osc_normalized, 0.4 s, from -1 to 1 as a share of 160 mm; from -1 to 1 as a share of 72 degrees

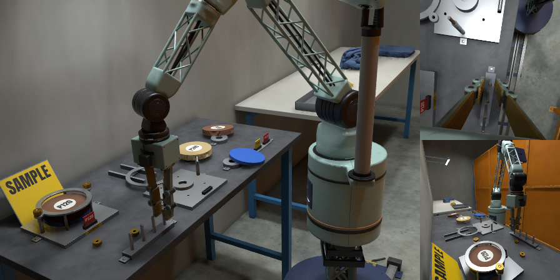R 614 472 919, 0 0 -100, -91 42 0, 32. Base. Camera 256 1657 1619, 15 -92 -36, -99 -14 -6

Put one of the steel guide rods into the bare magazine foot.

[0.000, 0.000, 0.000, 0.000, 0.000, 0.000, 0.99, 0.000, 0.000, 0.000]
